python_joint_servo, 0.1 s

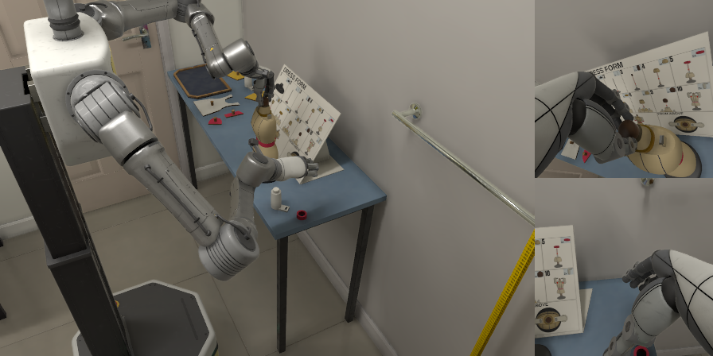R joints 25 47 -66 112 -18 -51 127, 593 -123 988, 34 56 -76, 92 -36 15, 100, tips 9 -7 134, 24 109 135, 7 109 135, -11 110 131. L joints 77 44 -88 123 48 -101 131, 598 113 1118, 0 0 -100, -82 -58 0, 20, tips 15 -31 134, 26 -69 135, 7 -66 135, -11 -44 67. Torso joints 910. Base. Camera 45 -1137 1916, 31 70 -64, 91 -42 -1
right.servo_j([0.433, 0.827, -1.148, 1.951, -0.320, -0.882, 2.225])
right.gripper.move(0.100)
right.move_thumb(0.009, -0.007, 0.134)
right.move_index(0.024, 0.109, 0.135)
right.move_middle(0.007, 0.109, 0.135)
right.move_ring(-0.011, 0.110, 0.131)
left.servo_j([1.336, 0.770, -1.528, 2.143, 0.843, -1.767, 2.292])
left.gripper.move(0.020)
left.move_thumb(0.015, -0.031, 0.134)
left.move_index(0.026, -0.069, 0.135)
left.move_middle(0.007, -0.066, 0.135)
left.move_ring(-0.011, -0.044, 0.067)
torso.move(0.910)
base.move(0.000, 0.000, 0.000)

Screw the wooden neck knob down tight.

right.servo_j([0.432, 0.826, -1.148, 1.949, -0.322, -0.881, 2.226])
left.servo_j([1.331, 0.849, -1.569, 2.193, 0.723, -1.589, 2.070])
left.gripper.move(0.005)
left.move_thumb(0.016, -0.048, 0.129)
left.move_index(0.025, -0.061, 0.133)
left.move_middle(0.007, -0.059, 0.132)
left.move_ring(-0.011, -0.044, 0.064)
torso.move(0.911)
